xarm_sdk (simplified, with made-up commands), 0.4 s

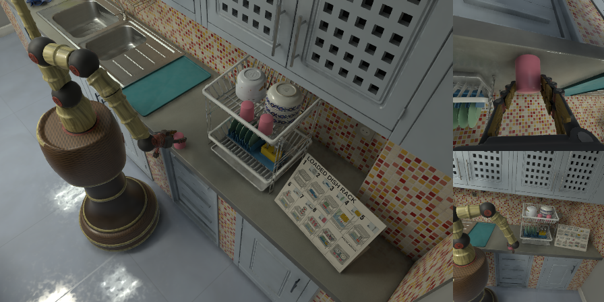R 486 -164 71, 57 52 -64, -67 74 0, 55. Base. Camera 368 -1328 1424, 19 58 -79, 95 -31 0
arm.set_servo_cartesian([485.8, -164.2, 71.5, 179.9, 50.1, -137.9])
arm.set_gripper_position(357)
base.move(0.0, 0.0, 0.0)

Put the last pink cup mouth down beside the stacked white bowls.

arm.set_servo_cartesian([485.0, -163.6, 102.2, 179.9, 50.1, -137.7])
arm.set_gripper_position(294)
base.move(0.0, -0.1, 0.0)
